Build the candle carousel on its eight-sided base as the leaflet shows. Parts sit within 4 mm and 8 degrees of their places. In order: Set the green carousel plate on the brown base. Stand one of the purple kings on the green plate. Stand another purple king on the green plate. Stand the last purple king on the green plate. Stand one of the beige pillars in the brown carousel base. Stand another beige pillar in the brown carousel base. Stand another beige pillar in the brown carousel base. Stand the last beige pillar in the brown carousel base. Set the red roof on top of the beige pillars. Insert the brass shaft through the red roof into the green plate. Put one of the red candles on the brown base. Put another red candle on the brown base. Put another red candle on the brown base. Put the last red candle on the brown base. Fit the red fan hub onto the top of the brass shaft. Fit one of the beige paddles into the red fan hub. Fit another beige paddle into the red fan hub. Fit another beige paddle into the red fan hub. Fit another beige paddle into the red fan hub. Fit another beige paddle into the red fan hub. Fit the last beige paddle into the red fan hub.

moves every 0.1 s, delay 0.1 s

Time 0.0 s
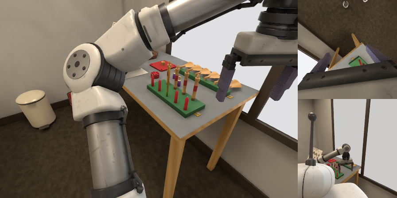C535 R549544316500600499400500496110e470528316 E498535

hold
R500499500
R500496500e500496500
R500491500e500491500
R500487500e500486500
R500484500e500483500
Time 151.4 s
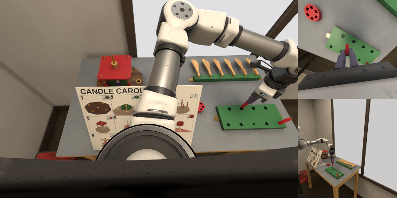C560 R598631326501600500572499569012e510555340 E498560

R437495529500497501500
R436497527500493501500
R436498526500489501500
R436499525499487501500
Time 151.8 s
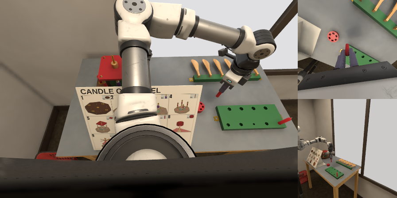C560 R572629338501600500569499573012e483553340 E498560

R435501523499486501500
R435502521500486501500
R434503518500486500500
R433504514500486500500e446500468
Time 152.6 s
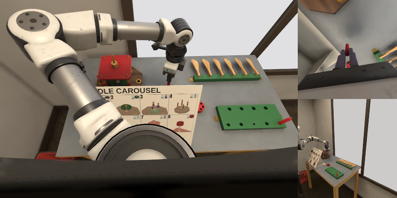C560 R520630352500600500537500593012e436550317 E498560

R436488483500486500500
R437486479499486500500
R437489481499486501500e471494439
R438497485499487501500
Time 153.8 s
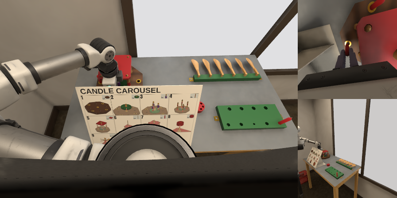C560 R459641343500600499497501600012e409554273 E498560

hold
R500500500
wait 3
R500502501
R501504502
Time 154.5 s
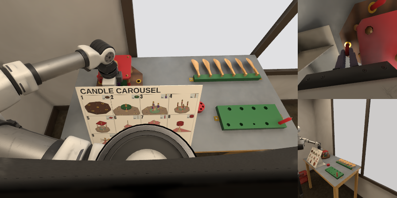C560 R458641344500600500497500600012e409554273 E498560

R501507501
R501508500
R500511500
R500515500
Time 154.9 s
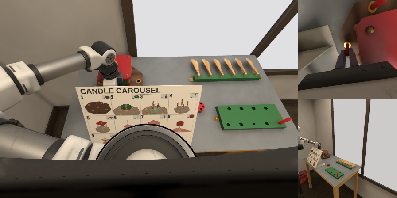C560 R458643344499600500497500600012e409555274 E498560

R500516500
R499516500
hold
hold
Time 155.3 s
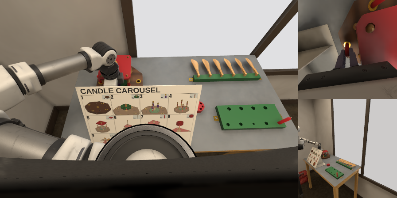C560 R459644345500600500497500600012e409556275 E498560

R497506500
R497499500
R498494500501500499500
R500491499501500498500
R502493499
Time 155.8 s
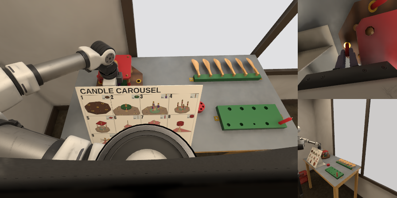C560 R459643344501600500497500600012e409555273 E498560

hold
hold
hold
hold
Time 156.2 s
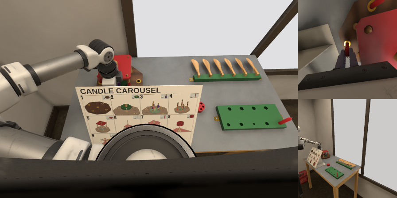C560 R459641344502600500497500600012e409555272 E498560

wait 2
R499503500500500498500
R499506499500500497500
R499507499
R500507500501500499500
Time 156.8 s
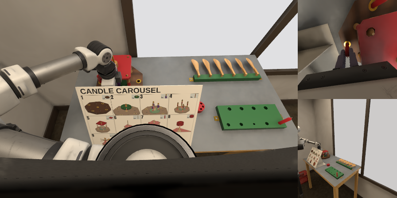C560 R459642344505600500497500600012e409556271 E498560

R500507501
R500508500500500500500
R500510500
R500510500
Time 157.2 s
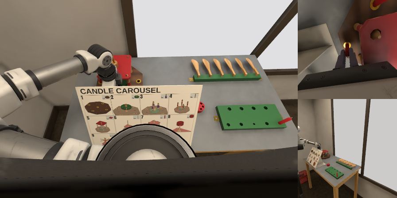C560 R459646344506600501497499600012e408558271 E498560

R500507500
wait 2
R500501500500500500510
R500501500500500500507
hold
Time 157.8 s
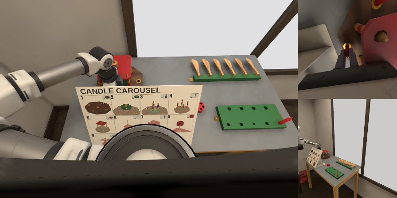C560 R459648344505600501497499600012e408559272 E498560

hold
hold
hold
hold
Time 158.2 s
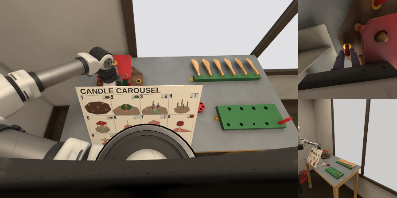C560 R459648344505600501497499600019e408559272 E498560

hold
hold
hold
hold
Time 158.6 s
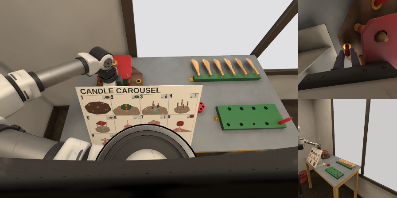C560 R459648344505600501497499600019e408559272 E498560

hold
hold
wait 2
R500492499
R499482499
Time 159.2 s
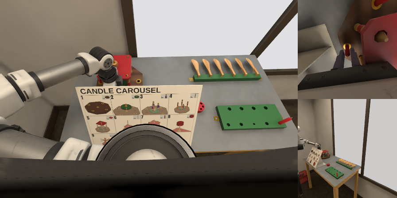C560 R459648344505600501497499600019e408559272 E498560

R499476499
R501476498
R503476498e501491495
R505475499
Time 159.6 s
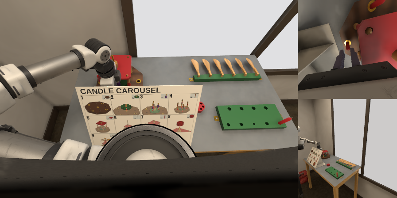C560 R459638343505600501497499600019e409554269 E498560

R510470499499501499500
R519466499499503499514
R534464499500507499500
R547465499500511498500
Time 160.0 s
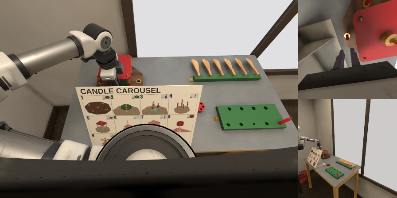C560 R464625343506600501500499600019e410549269 E498560

R557470499499515497500
R563478498499517497500
R567485497499518497500e518497546
R568490496499519497500e522500550
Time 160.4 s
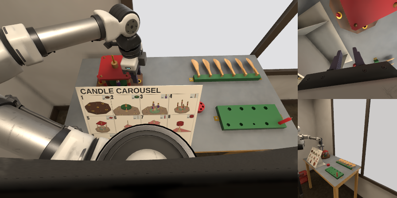C560 R485614342509600499519500598033e415543281 E498560

R568494495499519497500e527500552
R568496494499519497500e533500552
R568499493499518497500e538502552
R568501492499518497500
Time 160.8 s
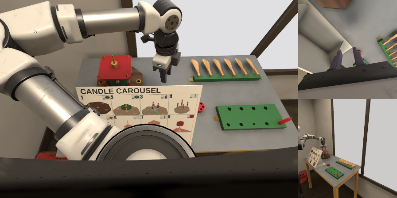C560 R517611339512599494548500588033e427543303 E498560

R568502491498518497500
R567503490498519497500
R567505489498519497500
R567506489498518497500e559513537
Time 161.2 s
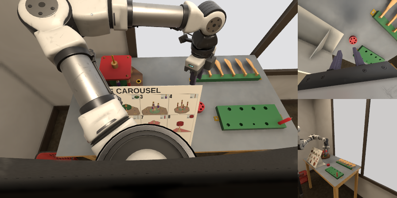C560 R545612335512598488570500572033e447544323 E498560

R567507488498518498500e562516533
R566507488498519498500e565515527
R565508487498519498500
R565509487498518498500
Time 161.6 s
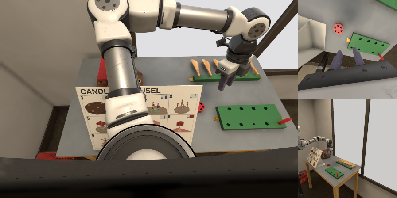C560 R573615330510598481586501550033e473550337 E498560

R565511486498518498500
R565511486498518498500
R565512486497518498500
R564513487497519499500
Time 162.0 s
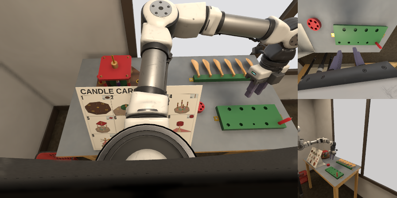C560 R597619325507597476596501529033e502556342 E498560

R563515486498518499500
R563517486498517499500
R561519487498514499500
R557520487499510499500
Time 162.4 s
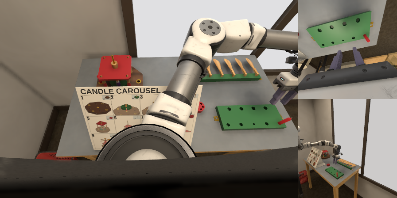C560 R626627318499595470600501500033e533564335 E498560

R548520489500506499500
R538519492
R525516495
R514512497
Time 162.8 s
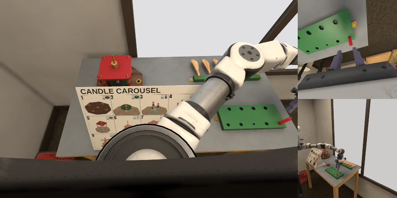C560 R645636313497595469600501492033e556571320 E498560

R506507499
hold
hold
hold
hold
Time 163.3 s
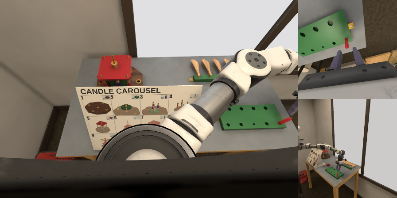C560 R647638312497595469600500493033e560573317 E498560

R500507499
R500515498
R500521496
R499522495
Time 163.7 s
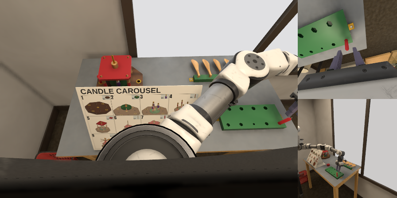C560 R647642311497595469600500493033e560575317 E498560

R499519494
R500514496500500500466
R500508498
R500503499
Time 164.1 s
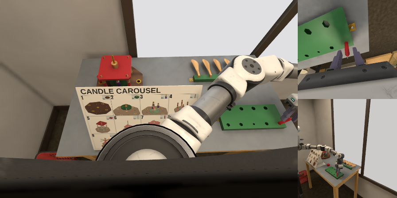C560 R647649309497595469600500493033e560579316 E498560

hold
hold
hold
hold
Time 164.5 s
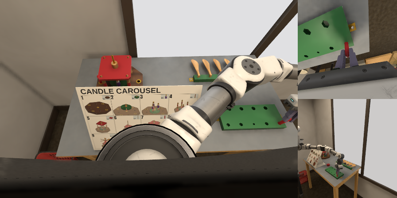C560 R647650309497595469600500493013e560579316 E498560

hold
R500488500
R500478500
R497475501
R491481502
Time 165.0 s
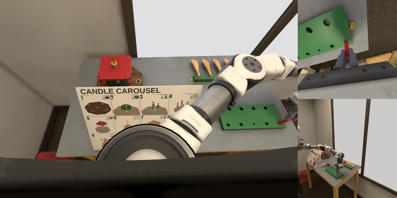C560 R647645309497595469600500493012e559577317 E498560

R478485507
R464489512
R450492518500501500500
R441495522499503501500
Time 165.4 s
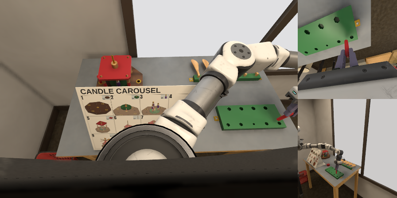C560 R639638312498595470600500493012e550572325 E498560

R437498524499508501500
R436499524500514501500
R436500524500517501500
R436501524500519501500e451499514
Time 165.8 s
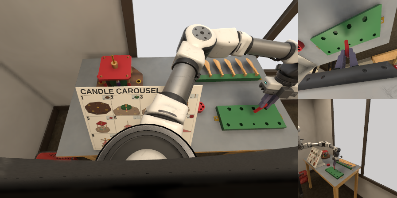C560 R614636321495595470598499482012e527569338 E498560

R436502524500520501500e451500511
R436502524500520502500e452501508
R436501525499519501500e451497505
R436504525499519501500
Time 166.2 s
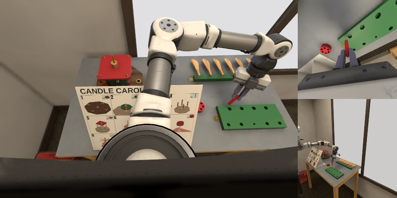C560 R587636331487595473590500456012e505568343 E498560

R436503525500519501500
R436502524500520501500
R437502524500519501500
R437502524500519501500
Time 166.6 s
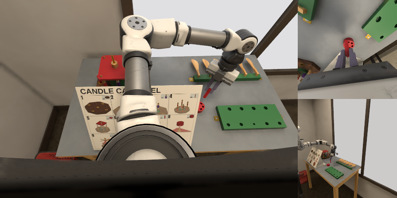C560 R561637341480595477574499433012e484566342 E498560

R437502524500519501500
R437501524500519501500
R437501523500519501500
R437501523500519501500
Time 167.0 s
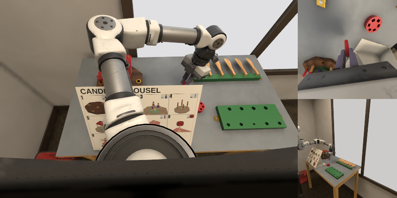C560 R535638351474595484553500415012e464563337 E498560

R437500523500518501500
R437500522500517501500
R439501521499512500500
R443501519500506500500e468498476
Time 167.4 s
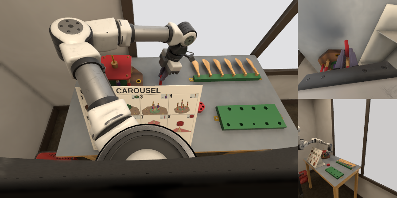C560 R512638360471595490532500405012e446560328 E498560

R451501516500502501500e476501481
R461503513500501501500
R474506510
R484507507
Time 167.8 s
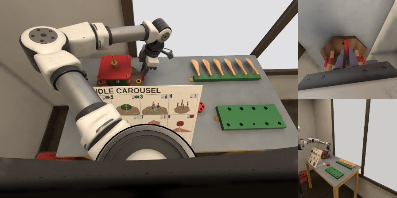C560 R489639367470595492524500403012e436560319 E498560

R493505503
hold
hold
hold
hold
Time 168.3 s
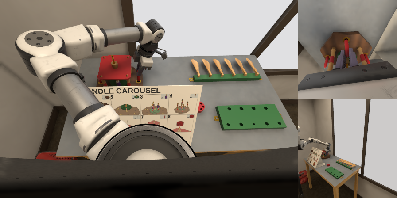C560 R483641370470595492524500403012e434561318 E498560

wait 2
R498502500500500498500
R497505500499500497500
R498506500
R500506500
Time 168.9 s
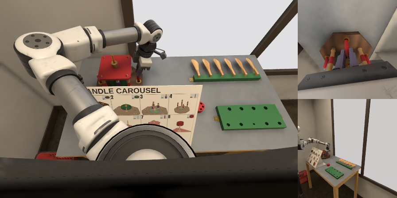C560 R483642370472596492524498403012e433562317 E498560

R500506500
R500508500
R500510500
R500511500
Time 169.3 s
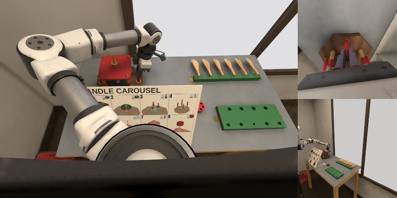C560 R483646370472596492524498403012e433563318 E498560

R500508500
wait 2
R500500500500500500510
R500500500500500500506
hold
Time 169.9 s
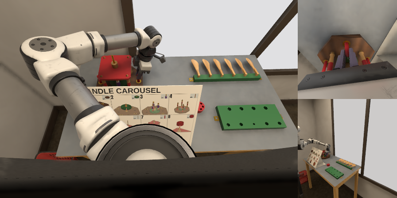C560 R483648370472596492524498403012e433565318 E498560

hold
hold
hold
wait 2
R503491501
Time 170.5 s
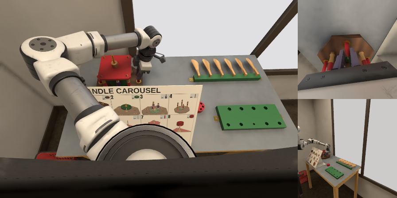C560 R483648370472596492524498403018e433565318 E498560

R507482501
R513478498
R519482493
R534492486
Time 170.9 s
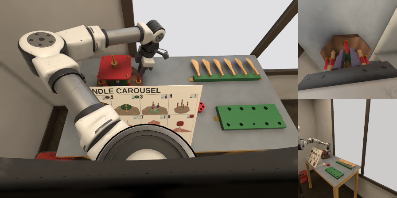C560 R486641369472596492524499403018e434562319 E498560

R547502478500500500540
R556511474500500501540
R559517472500500501540
R561518472500500500540
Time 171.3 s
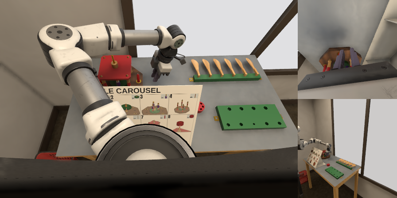C560 R506643360471595492524499403019e442562325 E498560

R561516471501500500540e542516525
R562511470501500500539e547517524
R562507470
R561504471500500500500
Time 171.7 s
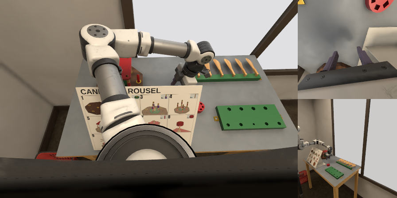C560 R532649347470595493524500403059e460569336 E498560

R558504472
R551502476
R541503480
R528505486
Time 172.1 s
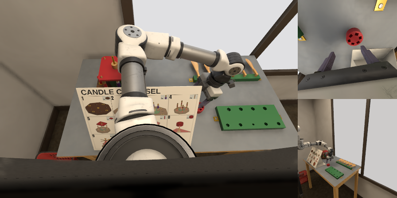C560 R554651336470595493524500403080e482573342 E498560

R516507491
R507505496
hold
hold
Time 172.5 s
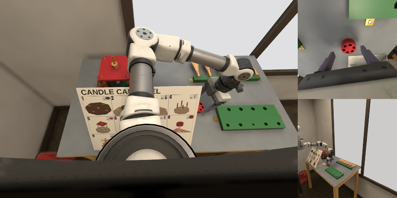C560 R561653333470595493524500403080e490575343 E498560

hold
hold
R498506498
R496513496
R494519496
